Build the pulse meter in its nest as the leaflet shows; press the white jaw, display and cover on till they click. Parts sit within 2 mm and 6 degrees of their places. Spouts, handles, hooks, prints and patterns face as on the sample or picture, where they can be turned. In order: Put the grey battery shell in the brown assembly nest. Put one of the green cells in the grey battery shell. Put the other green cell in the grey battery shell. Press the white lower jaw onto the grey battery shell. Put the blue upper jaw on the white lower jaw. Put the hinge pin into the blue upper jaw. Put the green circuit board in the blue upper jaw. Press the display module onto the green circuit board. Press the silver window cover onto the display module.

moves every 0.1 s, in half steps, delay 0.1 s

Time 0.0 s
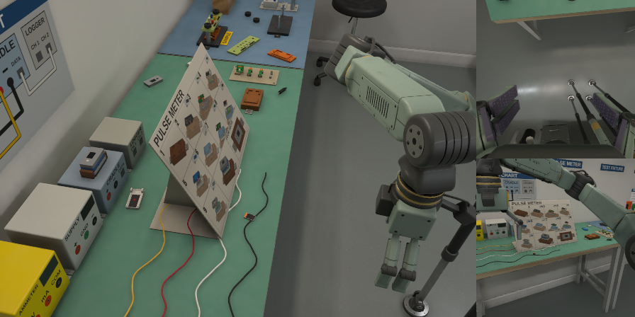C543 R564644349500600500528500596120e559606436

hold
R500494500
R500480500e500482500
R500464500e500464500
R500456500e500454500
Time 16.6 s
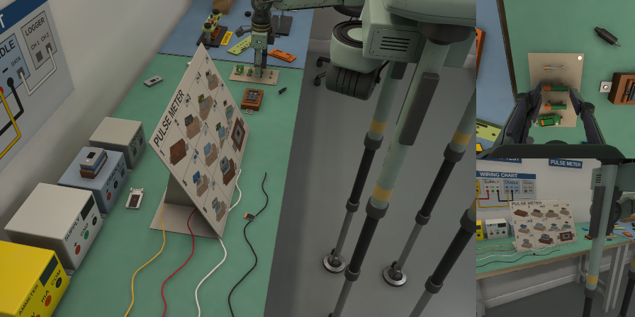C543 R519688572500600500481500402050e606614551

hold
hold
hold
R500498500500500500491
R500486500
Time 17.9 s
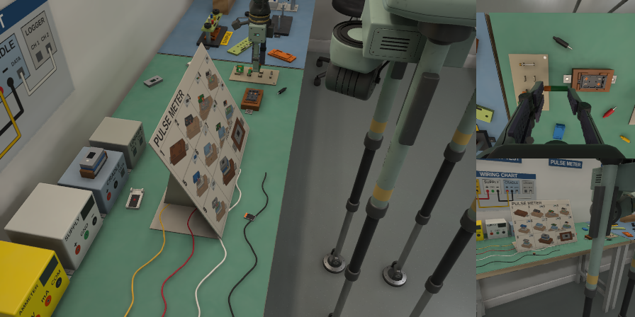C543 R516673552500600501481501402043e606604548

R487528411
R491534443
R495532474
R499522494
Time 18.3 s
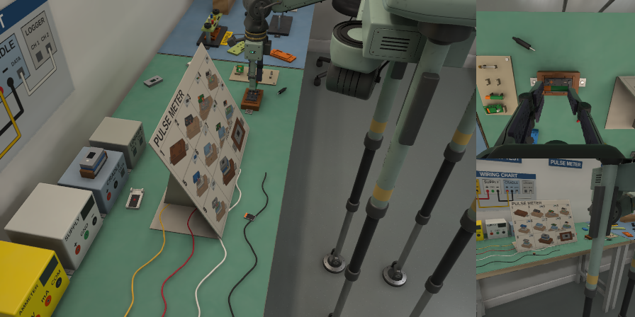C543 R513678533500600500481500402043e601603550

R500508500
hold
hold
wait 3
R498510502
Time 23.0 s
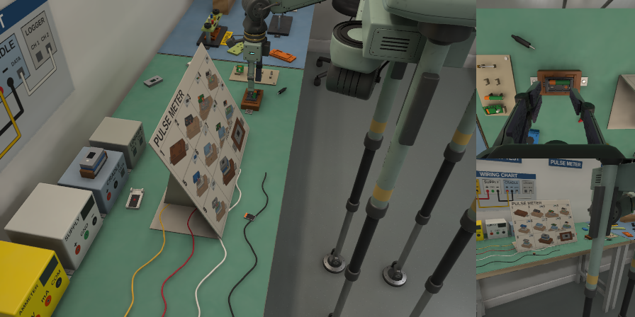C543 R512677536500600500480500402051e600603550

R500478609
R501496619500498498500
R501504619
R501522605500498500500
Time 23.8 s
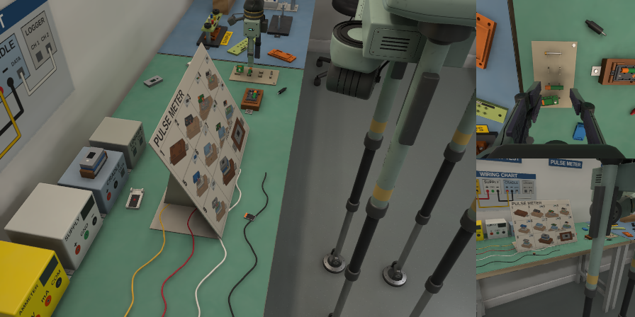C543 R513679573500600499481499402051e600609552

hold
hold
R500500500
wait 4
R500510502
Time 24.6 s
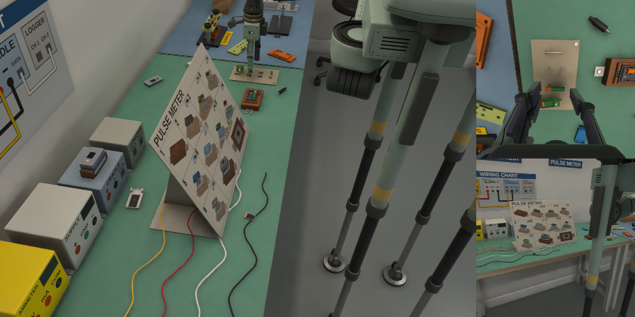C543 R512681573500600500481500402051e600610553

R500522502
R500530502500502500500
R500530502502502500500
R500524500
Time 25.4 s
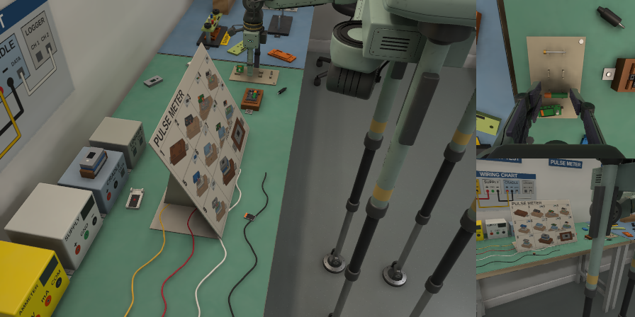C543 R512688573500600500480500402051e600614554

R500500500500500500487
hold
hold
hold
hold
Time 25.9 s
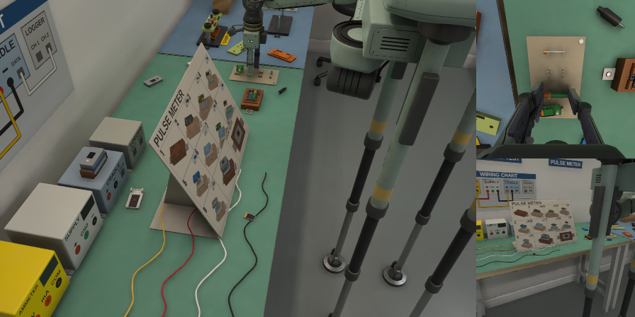C543 R512688573500600500480500402043e600614554

hold
R500498500500500500491
R500486500
R500470498500496500500
R501454490500474500500e505490495
R499446480500446500500
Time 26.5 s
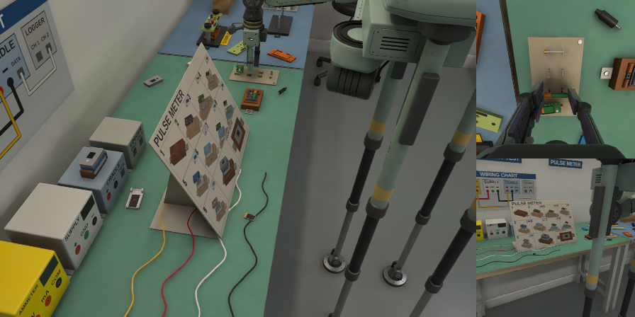C543 R512687573500600500480500402043e600612553

R499454472500420500500
R496466466500406498500
R495478462498400498500
R495484458498396498500
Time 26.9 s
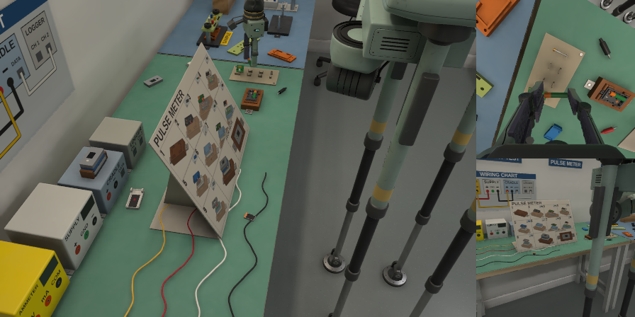C543 R512677569500600501523501403043e601611552

R497490456500396500500
R496494454500396500500
R496496454498398500500
R496498454498396498500
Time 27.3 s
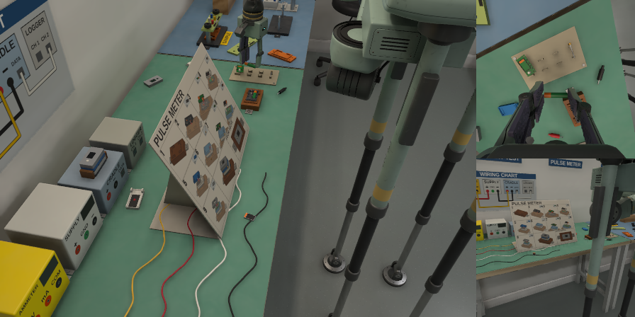C543 R511674559500600501587501451043e602613553

R497500456500398500500
R496502454500396500500
R497502456500398500500
R496502454500396498500
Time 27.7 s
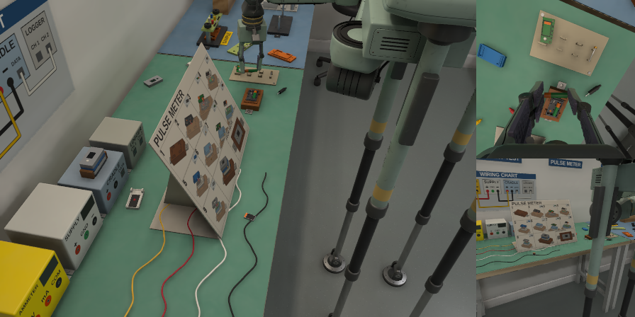C543 R511673550500600500598500522043e601617554

R497504456500396498500
R497508456500400500500
R494516452498404500500
R496522454498416498500
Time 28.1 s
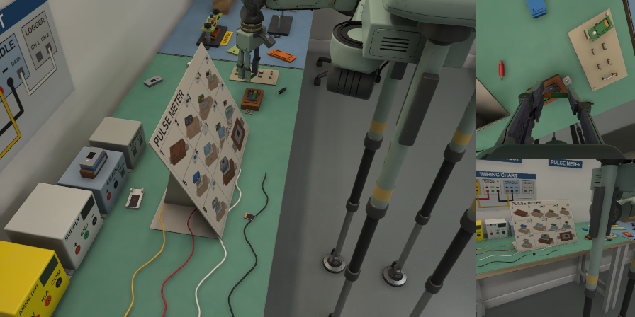C543 R510674540500600501557500582043e598622555

R498530466500446498500
R498532482500478500500
R499520494
R500508498
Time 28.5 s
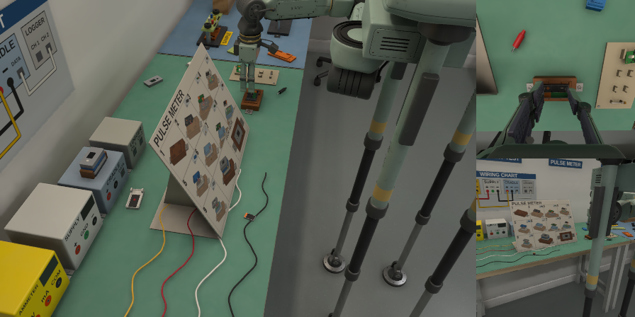C543 R509680533500600500520500598043e596626557

hold
R500500500
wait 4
R500508502
R500516502500502500500
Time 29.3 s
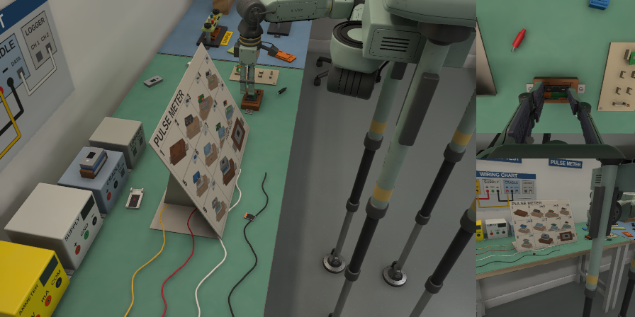C543 R509681533500600500520500598043e596627557

R500520502
R500516500
R500510500
hold
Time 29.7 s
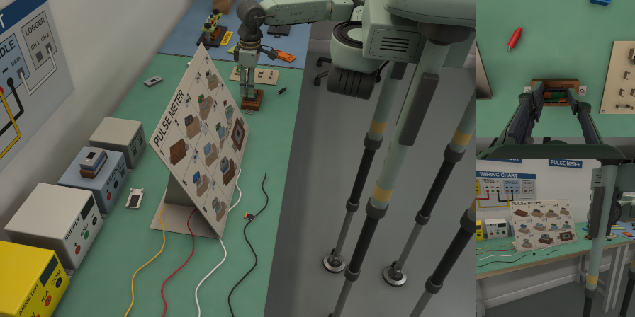C543 R509684533500600500520500598043e596628557

hold
R500500500500500500510
R500500500500500500507
hold
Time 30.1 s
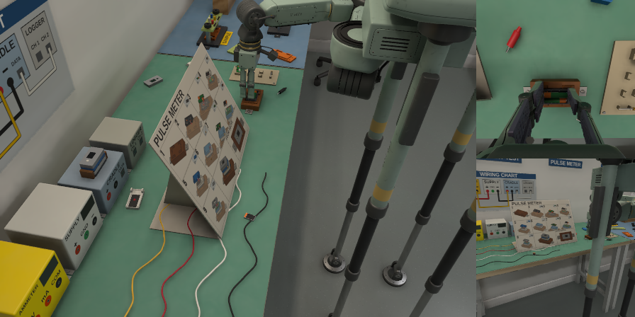C543 R509685533500600500520500598045e596629557

hold
R500498500
R500492500
R500488500
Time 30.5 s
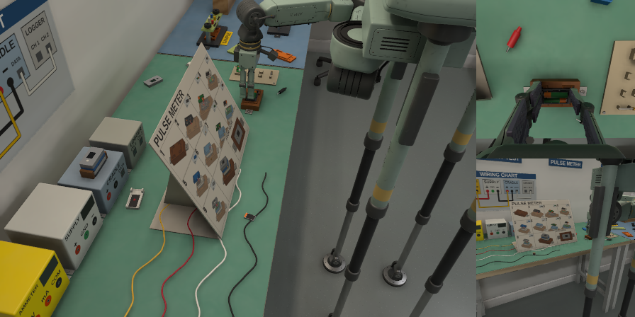C543 R509684533500600500520500598050e596629557

R500490500
hold
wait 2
R500500500500500500472
hold
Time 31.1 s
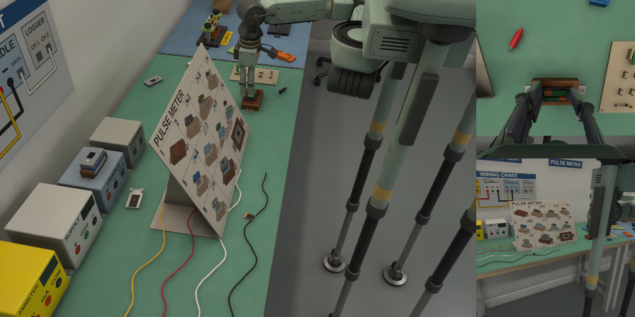C543 R509683533500600500520500598050e596628557

hold
hold
hold
hold
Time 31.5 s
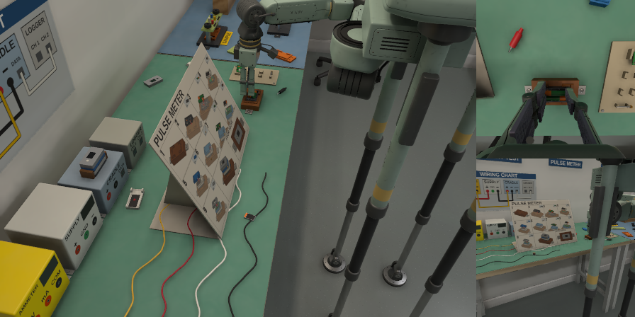C543 R509683533500600500520500598030e596628557

hold
hold
R500506500
R500514500
R500522500
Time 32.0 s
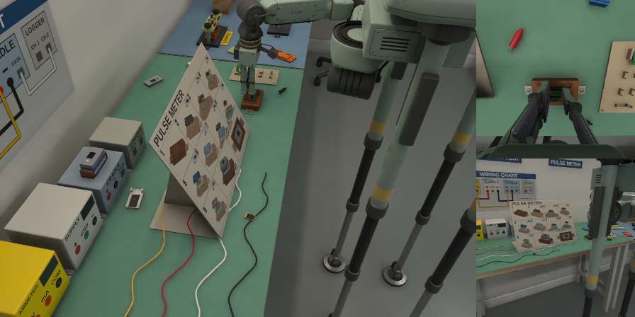C543 R509683533500600500520500598022e596628557

R500526500
R500524500
R500524500
hold
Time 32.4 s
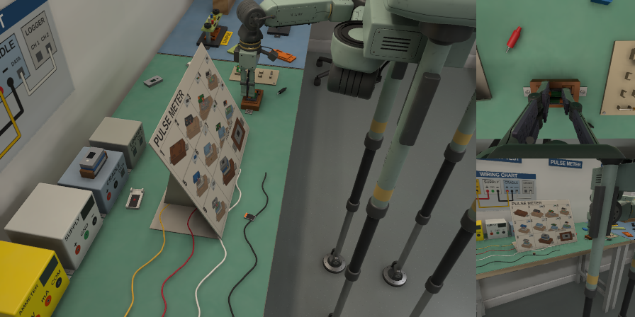C543 R509685533500600500520500598022e596629557

hold
R500510500500500500540
R500494500500500500540
R500480500500500500540
R500462500500500502540
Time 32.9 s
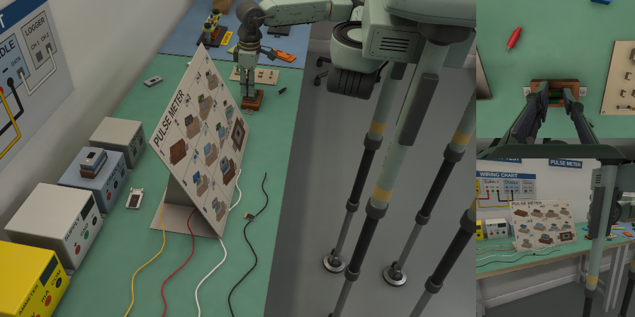C543 R509684533501600500520500598029e596628557

R492438501502500502540
R478418501
R450412502500498498500
R420416506500496496500
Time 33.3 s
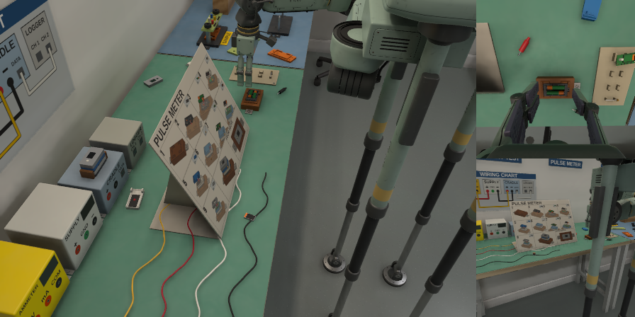C543 R506670534500600501521499598064e594622557

R398440507499494494500
R384458506500494496500
R380470507500496496500
R378474507500496498500
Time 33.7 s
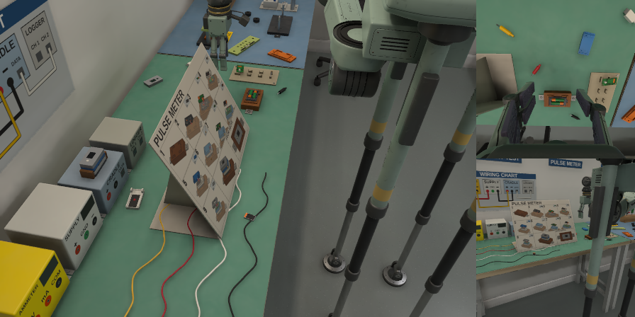C543 R485658535504600499517500599073e572613558

R377476501502496498500
R382476491502496498500
R390478461502494498500
R407482431500494498500
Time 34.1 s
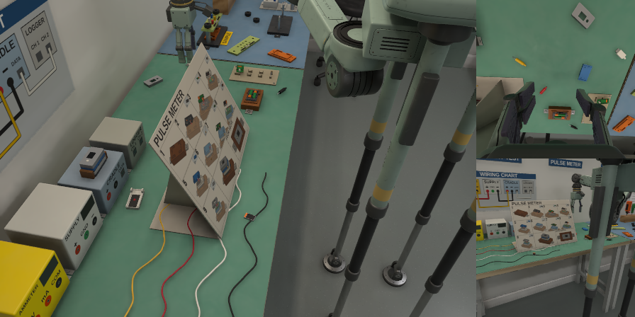C543 R460653534507600499514500599073e546609554

R433490404500496498500
R454496387500496498500
R469500379502496498500
R475500378500496498500
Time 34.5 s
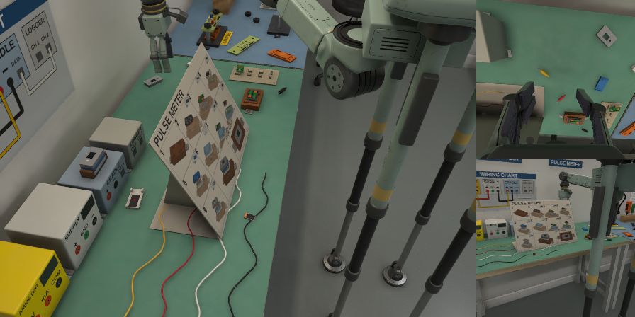C543 R447651514509600499510500599073e527607545

R476498376500494496500
R477498378
R477500380500496498500
R477500378498498498500
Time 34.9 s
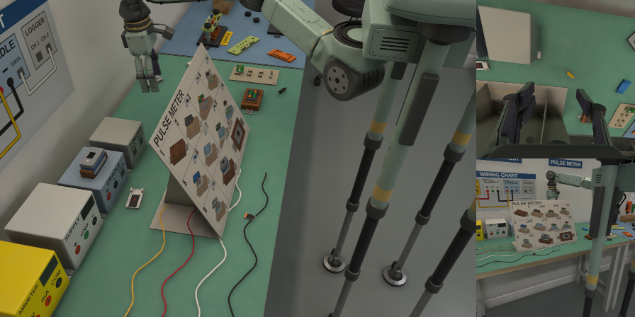C543 R442650488511599500507499600073e514606535

R477500380e443492433
R474498376
R474498376
R475500378
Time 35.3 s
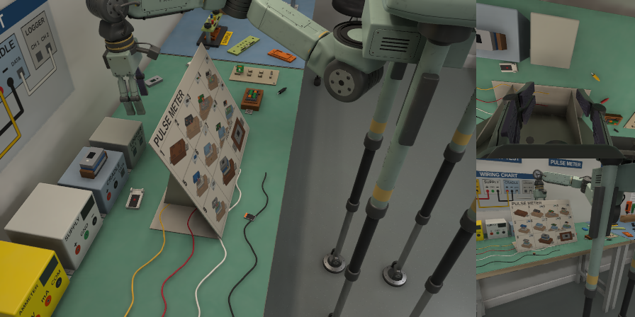C543 R438650463513599500507499600073e501605521

R477508378
R479518380
R482532389
R486540405
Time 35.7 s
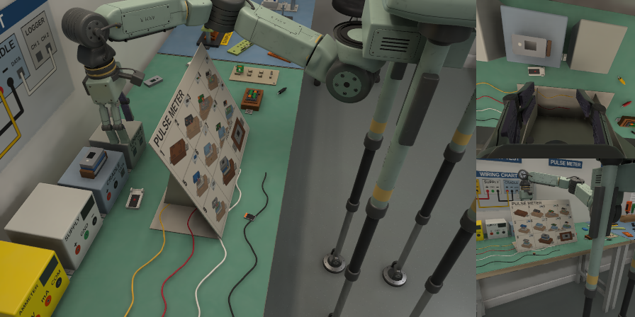C543 R433652438513599500507500600073e490606502

R491540431
R495532456
R498516482
R499506494
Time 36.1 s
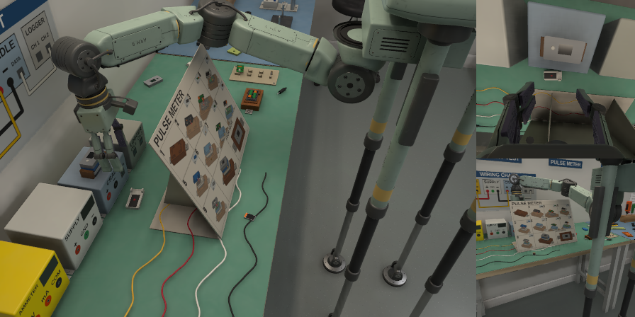C543 R431659425513599500507499600073e486610490

hold
hold
Re502492502
Re508472499
Re513450492
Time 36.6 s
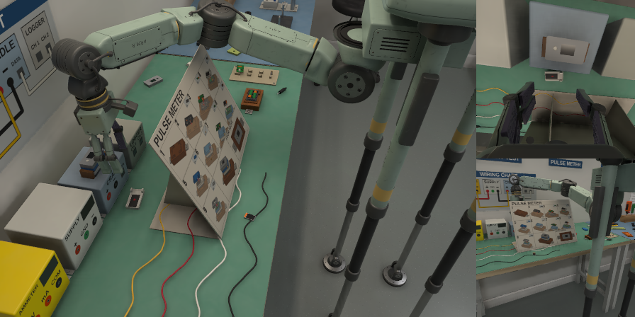C543 R431660425512599499507500600073e485610490

Re517444488
Re516446486
Re518446482
Re518448480
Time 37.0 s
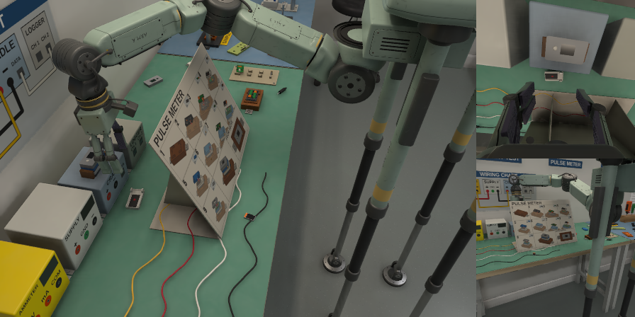C543 R431660425512599499507500600073e488599488

Re514464482
hold
hold
hold
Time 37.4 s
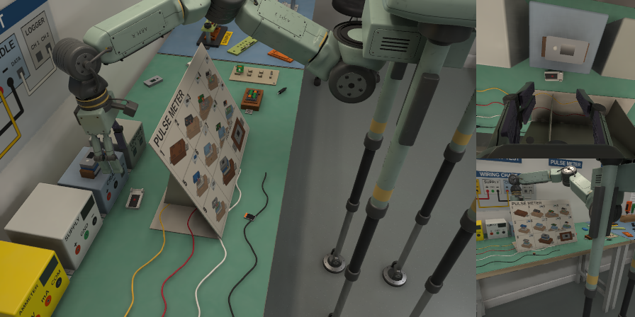C543 R431660425512599499507500600073e491592485

R502512500e495512509
R506526497e490528515
R510544497e485544522
R511554495e481556525
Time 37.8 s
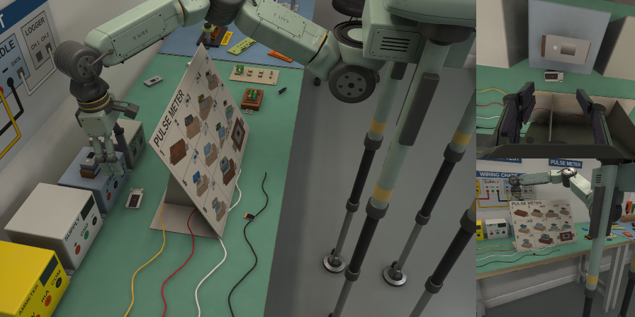C543 R432662425512599499507500600073e490594486

R511558495e483554522
R511558493e488542514
R511548495
R508534497
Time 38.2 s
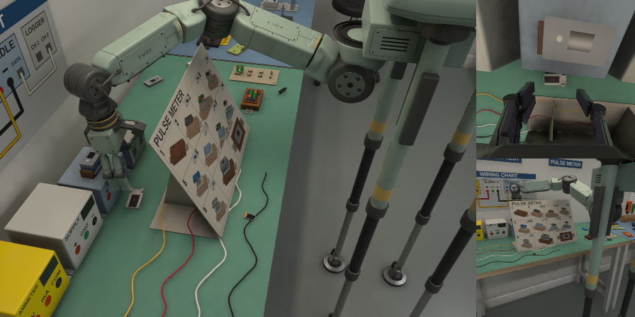C543 R434674423512599499507500600073e487605490

R504518500
hold
hold
hold
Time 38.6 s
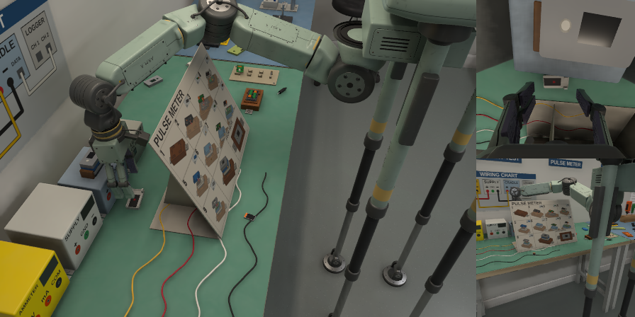C543 R435678423512599499507500600073e487607491

Re503486496
Re508466487
Re511454478
Re513452474
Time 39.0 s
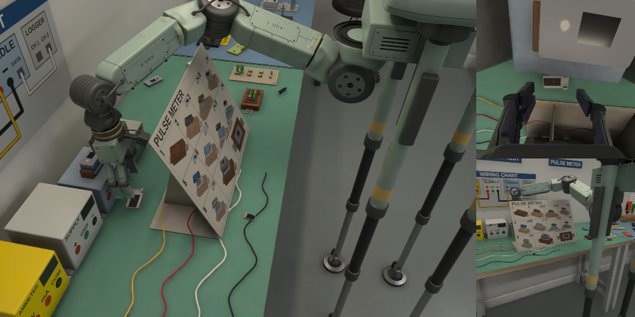C543 R435678423512599499507500600073e487604490

Re515452472
Re511464478
hold
hold
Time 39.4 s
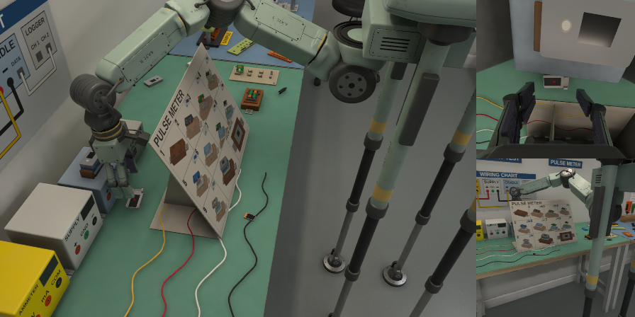C543 R435678423512599499507500600073e490594485

hold
R502510500
R506522499e495516509
R508540501e490530515
R508550501e486542520
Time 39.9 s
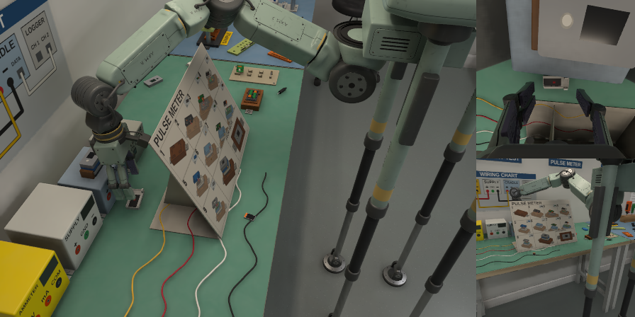C543 R435680423512599499507500600073e490595485

R506550501500498500500e486544518
R504540500e489534509
R502528500
R500518500
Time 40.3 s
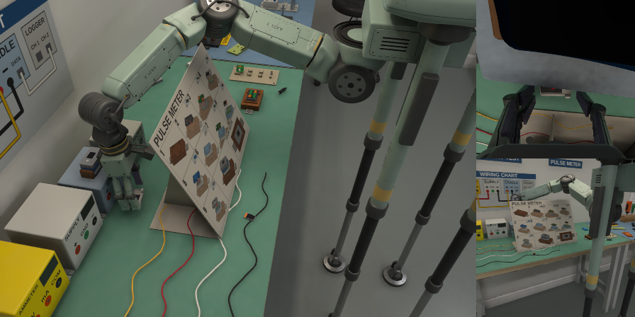C543 R437690423512599499506500600073e487603488

hold
hold
R500500500
hold
R500500500500500500474
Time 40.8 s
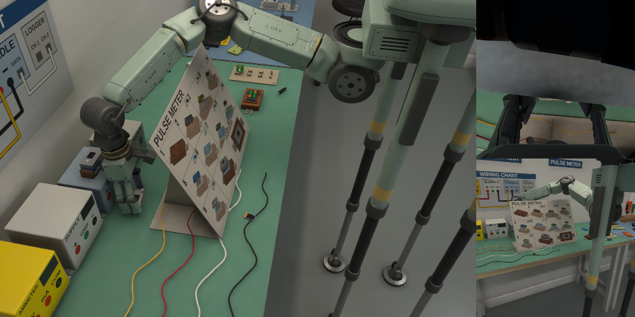C543 R437692423512599499506500600073e486605488

hold
hold
hold
hold
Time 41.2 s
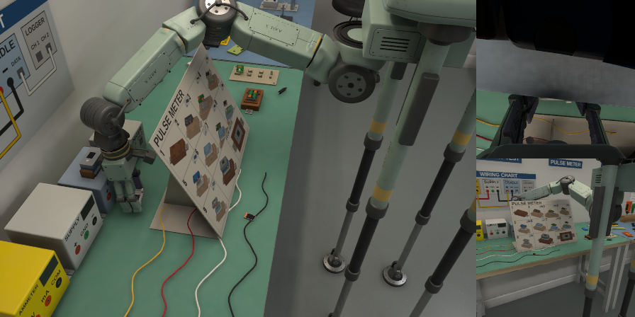C543 R437692423512599499506500600061e487605488

hold
hold
hold
R500484500
R498464500e503498510
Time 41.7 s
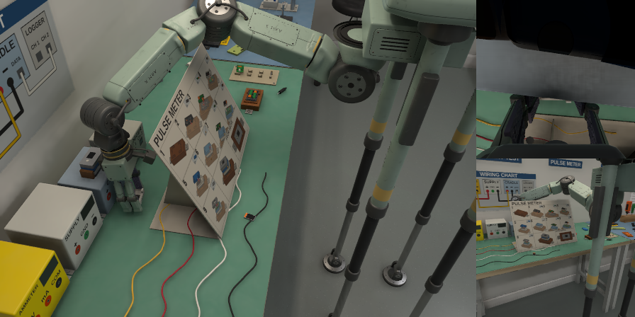C543 R437692423512599499506500600060e487605488

R492432503e506492513
R487408510e505490511
R480388519e510484513
R478388537e509492521
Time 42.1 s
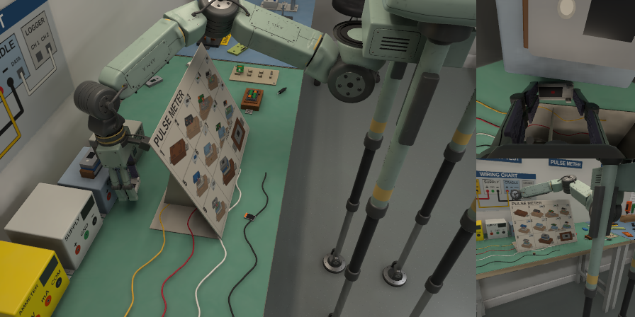C543 R435679424512599499506500600060e488603490

R486402568e517486542
R500426599
R513450617e539490588
R520466625e542502594
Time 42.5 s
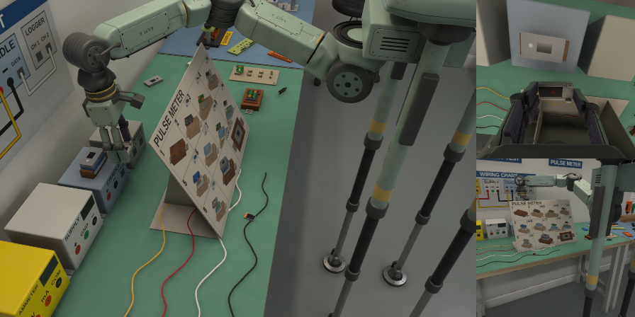C543 R433660436512599499506500600060e492599499

R522480630500502498500
R524490628
R526498626502504498500
R526504628502504500500
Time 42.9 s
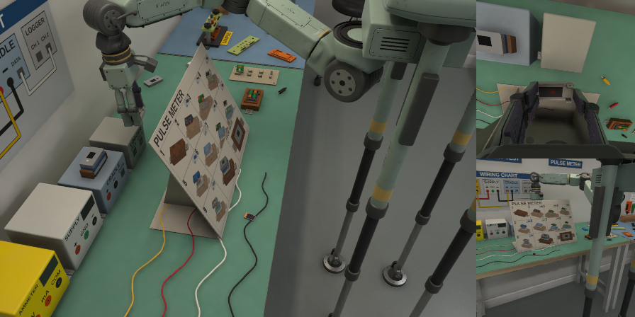C543 R437654463512599498507501600060e502599518

R524506630500504500500
R524506628500504498500e562502561
R524506628502504498500e561500553
R526506630502504500500e561502549
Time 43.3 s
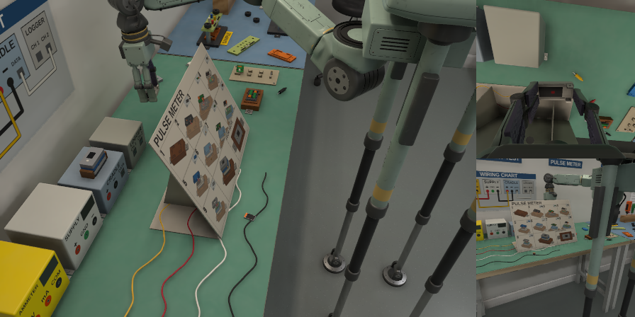C543 R442655489512599498510501600060e515600533

R526506626500504500500e558508545
R526506628500504500500e555508539
R532506625502504500500
R543510618502504500500
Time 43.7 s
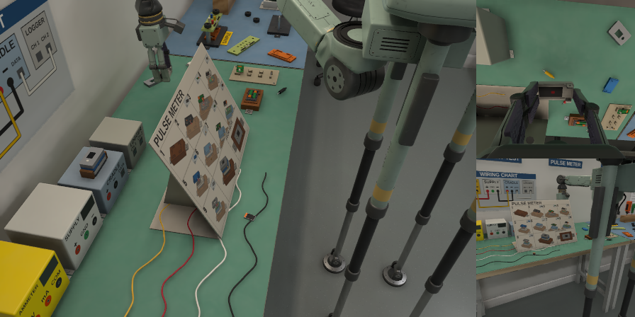C543 R448656516512599497513501599060e527601543

R568514596
R593520569500504500500
R615524534
R626526506500504498500
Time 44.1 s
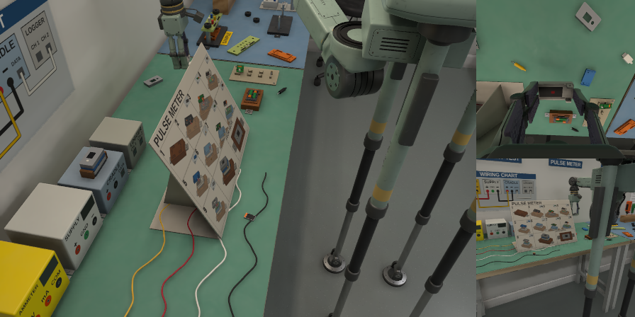C543 R461659536511599498515500599060e544603551

R626524488500504498500e617492516
R627524484500506498500
R627526484
R623534485498504498500
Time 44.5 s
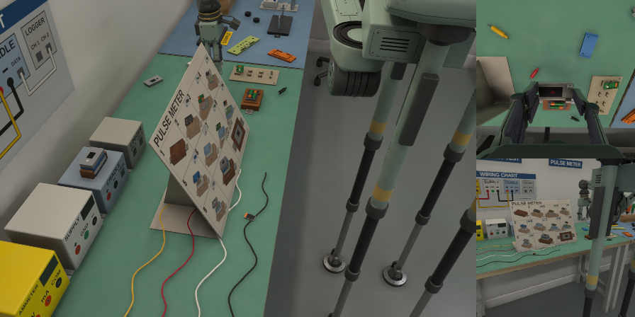C543 R487664536511599498518500598060e569602555

R607548487
R587558487
R551556492e544520497
R520542496e512510500
